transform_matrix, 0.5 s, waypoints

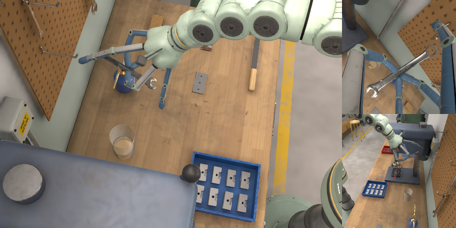R 776 -61 521, 60 4 -80, 2 -100 -4, 9, tips 0 -14 166, 109 -35 186, 5 7 165, -6 8 165, -120 -39 181. Camera 614 438 1372, 3 -44 -90, -98 -19 6
matrix: 0.798 0.023 0.602 0.776 -0.004 -0.999 0.043 -0.061 0.602 -0.037 -0.798 0.521; gripper: 0.009; thumb: 0.000 -0.014 0.166; index: 0.109 -0.035 0.186; middle: 0.005 0.007 0.165; ring: -0.006 0.008 0.165; little: -0.120 -0.039 0.181

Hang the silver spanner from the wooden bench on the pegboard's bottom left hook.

matrix: 0.787 -0.002 0.616 0.825 -0.036 -0.998 0.043 -0.058 0.615 -0.056 -0.786 0.521; gripper: 0.000; thumb: 0.000 -0.008 0.162; middle: 0.006 0.004 0.164; ring: -0.007 0.003 0.164; little: -0.123 -0.040 0.179
